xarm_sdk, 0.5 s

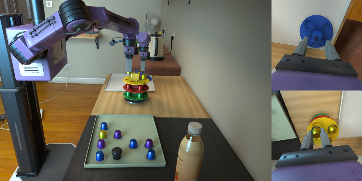R 506 -86 190, 0 0 -100, 0 100 0, 26. L 624 289 88, 0 0 -100, 7 100 0, 56. Base. Camera 457 -1099 490, 8 92 -38, 100 -7 3
right.set_servo_cartesian([506.2, -85.6, 190.3, -179.8, 0.1, 179.8])
right.set_gripper_position(238)
left.set_servo_cartesian([624.2, 288.6, 87.8, -179.8, 0.0, 175.8])
left.set_gripper_position(503)
base.move(0.0, 0.0, 0.0)

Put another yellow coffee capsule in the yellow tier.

right.set_servo_cartesian([506.3, -85.0, 160.1, -179.9, 0.1, 179.9])
right.set_gripper_position(220)
left.set_servo_cartesian([624.1, 288.8, 87.8, -179.8, 0.0, 175.9])
